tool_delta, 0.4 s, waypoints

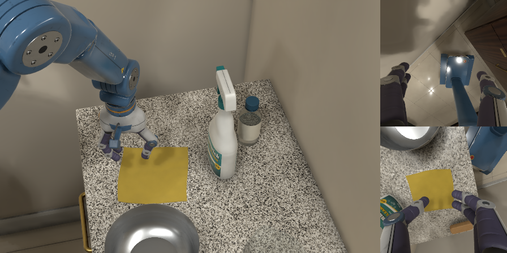R -132 925 707, 1 100 0, -100 1 8, 44, tips 0 -37 146, 12 24 147, -12 24 147. L -622 856 937, 0 100 0, 84 0 -54, 126, tips 0 75 145, 12 -74 147, -12 -74 147. Camera 1045, 0 76 64, 100 0 0

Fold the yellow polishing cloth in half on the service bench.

R478520536500500491481t500512499i500493499m500493499 L501500501500500500500
